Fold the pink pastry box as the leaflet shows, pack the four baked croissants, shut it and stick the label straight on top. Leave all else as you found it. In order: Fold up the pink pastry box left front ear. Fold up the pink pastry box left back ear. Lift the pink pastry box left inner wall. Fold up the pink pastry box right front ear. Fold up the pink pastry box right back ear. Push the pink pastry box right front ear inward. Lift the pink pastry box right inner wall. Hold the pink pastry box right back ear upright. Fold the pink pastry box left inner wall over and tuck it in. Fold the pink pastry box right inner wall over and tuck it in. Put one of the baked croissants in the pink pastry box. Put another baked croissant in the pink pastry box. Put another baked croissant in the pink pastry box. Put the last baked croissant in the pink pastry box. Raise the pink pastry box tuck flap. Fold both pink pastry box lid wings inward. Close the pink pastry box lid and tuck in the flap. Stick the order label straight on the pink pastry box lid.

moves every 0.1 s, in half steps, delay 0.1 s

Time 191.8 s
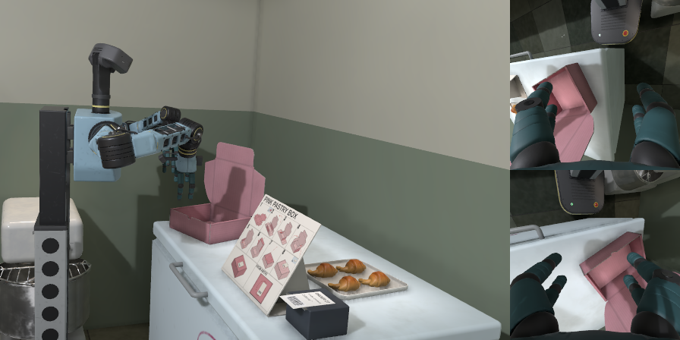C509 R442589714491593537477462590098t519442631i519556631m481556631r481444631e404548632 L417589812509592463477539589111t519566631i519434631m481434631r481566631e357567877

Rt500495500
hold
hold
R498490501e503492500 L497490500e500486500
R498476501e503478500 L497476500e500472500
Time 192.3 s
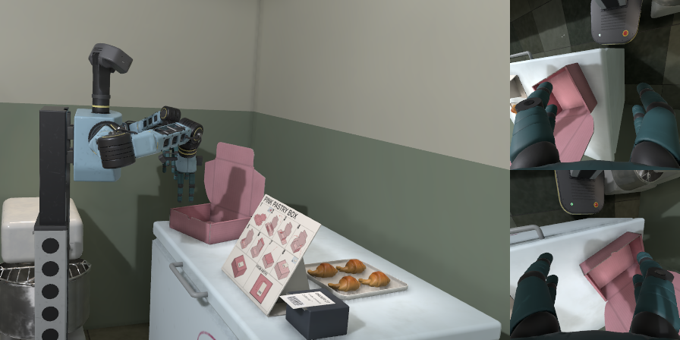C509 R442589714491593537477462590112t519434631i519566631m481566631r481434631e404548632 L417589812509592463477539589111t519566631i519434631m481434631r481566631e357567877

R497456500e503460500 L497458500e500456500
R497442500e503450500 L497442500e504448499
R497430500e503446500 L497432500e507442500
R497434500e503446500 L498434501e507444500
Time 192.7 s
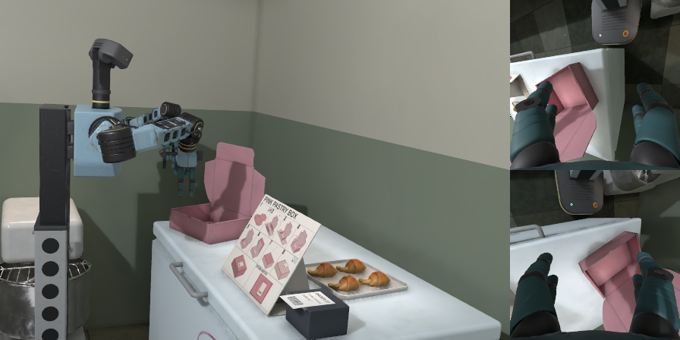C509 R442583714490593537477462590112t519434631i519566631m481566631r481434631e404543632 L417584812509592463477538589111t519566631i519434631m481434631r481566631e357561877

R499442498e503450500 L498442501e504446499
R499450498e501452502 L497450500e502450499
R497452500e500452500 L497452500e500452500
R497454500e500452500 L497454500e500452500
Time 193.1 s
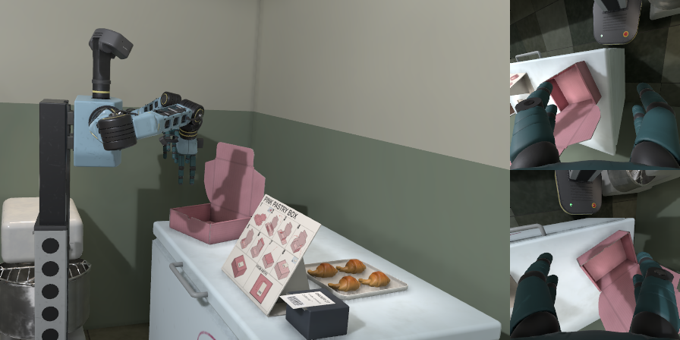C509 R442572714491593537477462590112t519434631i519566631m481566631r481434631e404533632 L417572812509592463477538589111t519566631i519434631m481434631r481566631e358550877

R497454500e500454500 L497454500e500454500
R497462500e500454500 L497462500e497456500
Re500464500 L497474500e496464501
R498488501
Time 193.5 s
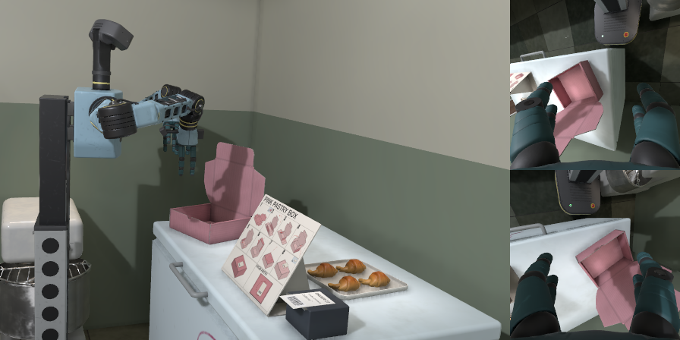C509 R442566714491593537477462590112t519434631i519566631m481566631r481434631e404527632 L417566812509592463477539589111t519566631i519434631m481434631r481566631e358545877

hold
hold
hold
hold
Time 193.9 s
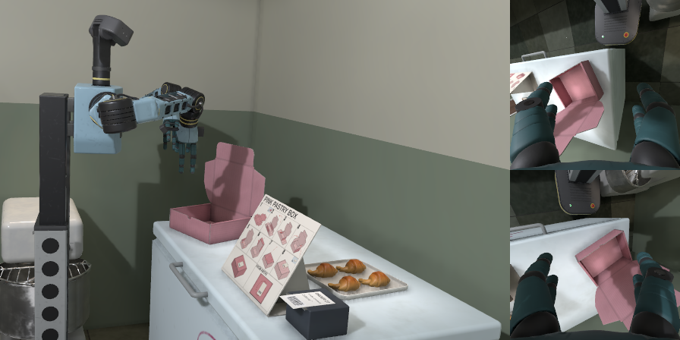C509 R442565714491593537477462590112t519434631i519566631m481566631r481434631e404524632 L417565812509592463477539589111t519566631i519434631m481434631r481566631e357542877

B498498504
B496494510
B493490517
L497498495 B489485524
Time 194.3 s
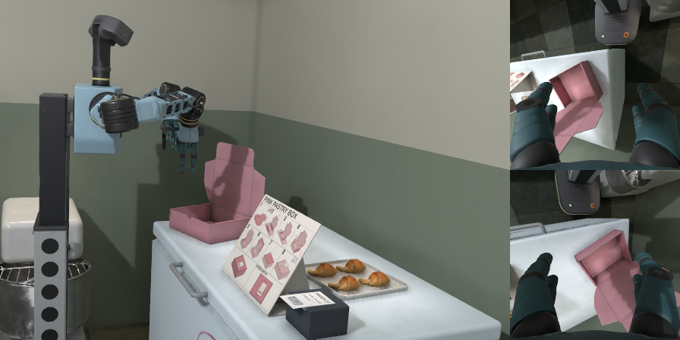C509 R443565715490593536475462589112t519434631i519566631m481566631r481434631e405524631 L416565812510592463476539589111t519566631i519434631m481434631r481566631e355542876

B486481531
B483477539
B481473545
B479469551
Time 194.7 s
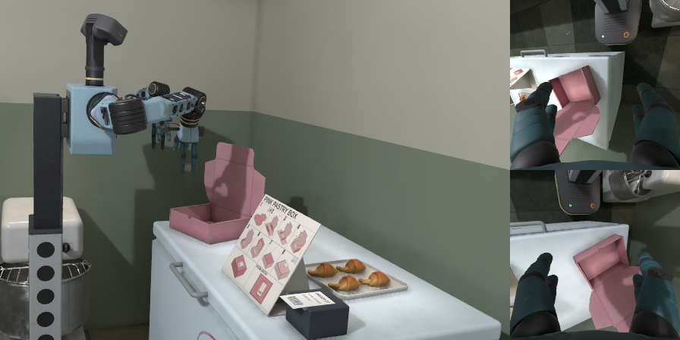C509 R442564714486593535465462586112t519434631i519566631m481566631r481434631e415524627 L404565807514592464466539586111t519566631i519434631m481434631r481566631e336542864

B477465557
R499500496 B474462562
B472459567
B470456572
